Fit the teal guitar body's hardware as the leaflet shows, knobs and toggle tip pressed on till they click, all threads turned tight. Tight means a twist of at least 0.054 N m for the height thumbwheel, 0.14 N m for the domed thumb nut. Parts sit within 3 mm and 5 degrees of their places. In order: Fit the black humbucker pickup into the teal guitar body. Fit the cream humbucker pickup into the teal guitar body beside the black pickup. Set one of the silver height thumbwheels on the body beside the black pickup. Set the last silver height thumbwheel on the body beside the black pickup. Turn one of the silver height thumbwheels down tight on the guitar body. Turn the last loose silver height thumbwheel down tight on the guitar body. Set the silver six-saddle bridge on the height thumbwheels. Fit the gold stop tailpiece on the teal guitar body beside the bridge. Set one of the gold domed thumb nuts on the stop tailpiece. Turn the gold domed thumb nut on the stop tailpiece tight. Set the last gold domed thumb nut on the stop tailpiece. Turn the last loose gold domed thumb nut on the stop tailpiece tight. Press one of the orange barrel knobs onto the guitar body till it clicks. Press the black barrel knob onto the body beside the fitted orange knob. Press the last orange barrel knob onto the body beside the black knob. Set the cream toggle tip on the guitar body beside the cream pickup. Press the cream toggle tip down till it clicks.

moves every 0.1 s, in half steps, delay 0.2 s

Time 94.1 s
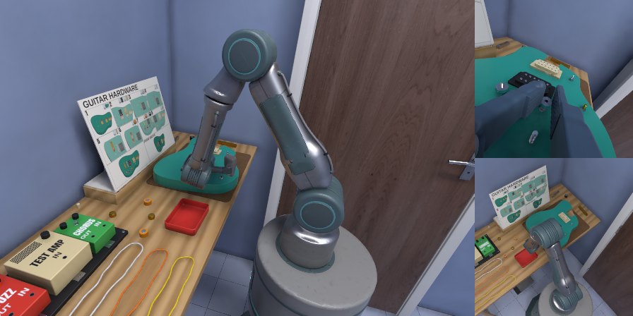C528 R483627473510531595599493492015e508517401

R502510498
R502510498
R502508498
hold
R502500500
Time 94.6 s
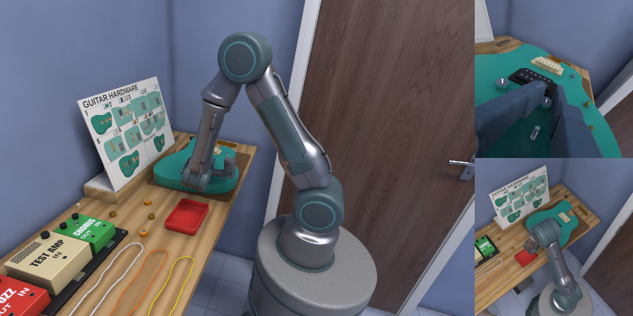C528 R483629473510530595599493492014e505519402

hold
hold
R502500500500500498510
R502500500500500498507
R502500500500500500500
hold
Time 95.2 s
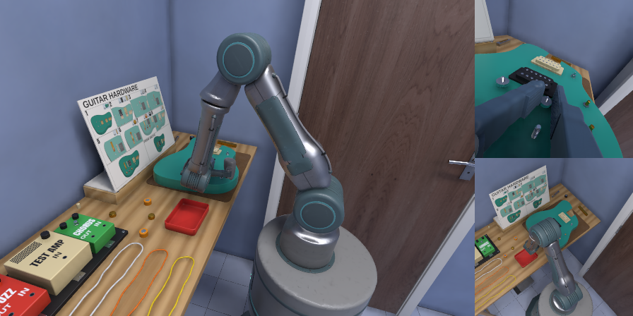C528 R483630473510530595599492492024e505520402

hold
hold
R502478498500500500495
R502460498500500502500
R503454497493504511500
R501466496486508522500
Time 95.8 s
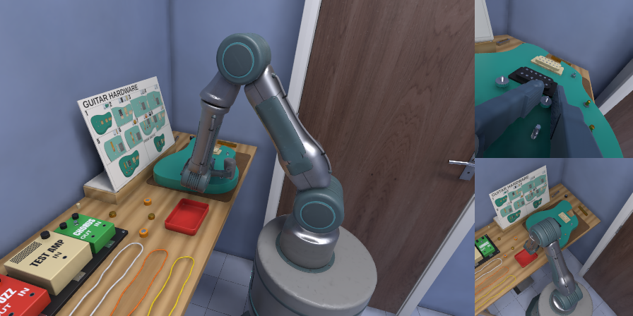C528 R483629473510530595599493492016e506519402

R501482494477512534500
R499496492469518546500
R500506492460528554500
R500510491456536559500
R500512490455542560500
